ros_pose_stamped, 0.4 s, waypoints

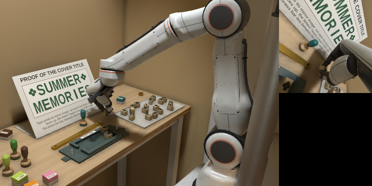R 607 -26 41, 1 -44 -90, 100 -5 4, 2, tips 22 50 176, 22 85 178, 10 63 89, -14 60 80, -31 59 73. Base. Camera -209 731 571, 60 -71 -37, -75 -66 5
pose: {position: {x: 0.6066, y: -0.0264, z: 0.0406}, orientation: {x: 0.711, y: 0.666, z: -0.149, w: 0.170}}
gripper: {position: 0.0022}
thumb: {thumb_x: 0.0216, thumb_y: 0.0504, thumb_z: 0.1762}
index: {index_x: 0.0222, index_y: 0.0846, index_z: 0.1776}
middle: {middle_x: 0.0096, middle_y: 0.0630, middle_z: 0.0890}
ring: {ring_x: -0.0140, ring_y: 0.0603, ring_z: 0.0798}
little: {little_x: -0.0309, little_y: 0.0594, little_z: 0.0726}
base: {forward: 0.0000, left: 0.0000, turn_left: 0.000}

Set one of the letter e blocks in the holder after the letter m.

pose: {position: {x: 0.6055, y: -0.0209, z: 0.0236}, orientation: {x: 0.677, y: 0.634, z: -0.257, w: 0.271}}
gripper: {position: 0.0006}
thumb: {thumb_x: 0.0223, thumb_y: 0.0589, thumb_z: 0.1741}
index: {index_x: 0.0242, index_y: 0.0755, index_z: 0.1748}
middle: {middle_x: 0.0096, middle_y: 0.0630, middle_z: 0.0888}
ring: {ring_x: -0.0142, ring_y: 0.0606, ring_z: 0.0794}
little: {little_x: -0.0303, little_y: 0.0593, little_z: 0.0726}
base: {forward: -0.0001, left: 0.0001, turn_left: 0.000}
